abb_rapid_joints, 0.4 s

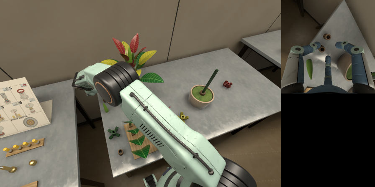R joints -28 60 64 -41 37 135, 658 268 115, 44 -16 -89, 16 -95 25, 46, tips 0 -31 147, 27 16 147, -27 15 147. Torso joints 288. Base. Head -20 53. Camera 42 184 811, 57 -21 -80, -34 -94 0
MoveAbsJ [-28.1,60.0,63.8,-40.6,37.3,134.7], vmax, fine, tool0;
g_MoveTo 46.3;
Set_thumb [0.0,-31.5,146.7];
Set_index [27.0,15.6,146.8];
Set_middle [-26.7,15.4,146.6];
Set_torso [287.9];
Set_base [0.0,0.0,0.0];
Set_head [-20.1,52.8];

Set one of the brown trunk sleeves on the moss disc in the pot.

MoveAbsJ [-26.3,67.1,54.9,-38.9,36.6,132.0], vmax, fine, tool0;
g_MoveTo 47.2;
Set_thumb [0.0,-32.0,146.9];
Set_index [27.3,15.9,146.9];
Set_middle [-27.2,15.5,146.7];
